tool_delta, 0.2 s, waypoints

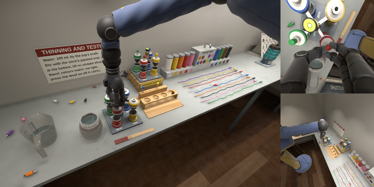R -94 504 527, 3 100 -7, 68 -7 -73, 0, tips 0 -13 175, 15 15 178, -15 -3 172. Base. Camera 695, 4 63 77, 100 -7 0

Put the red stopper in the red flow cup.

R501500489501500500504t500495500i500505500m500505500 B500500500
